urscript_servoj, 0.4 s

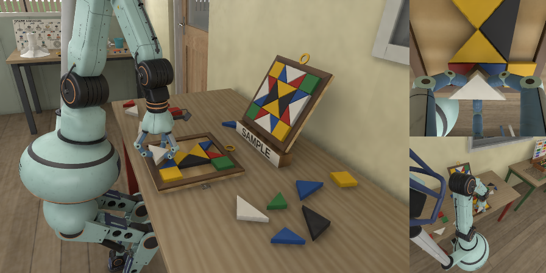R joints 61 2 135 16 38 47, 140 -274 862, 0 0 -100, -50 -86 0, 41, tips 0 -30 132, 24 14 132, -25 14 132. Torso joints 155. Base. Camera -36 -1009 1323, 36 81 -47, 92 -39 2
servoj([1.0619, 0.0344, 2.3597, 0.2755, 0.6696, 0.8282])
rq_move(181)
set_thumb([0.000, -0.030, 0.132])
set_index([0.024, 0.014, 0.132])
set_middle([-0.025, 0.014, 0.132])
set_torso([0.155])
set_base([0.000, 0.000, 0.0000])

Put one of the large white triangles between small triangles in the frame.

servoj([1.0478, 0.0610, 2.3660, 0.2857, 0.6351, 0.8106])
rq_move(208)
set_thumb([0.000, -0.025, 0.130])
set_index([0.016, 0.010, 0.129])
set_middle([-0.017, 0.010, 0.129])
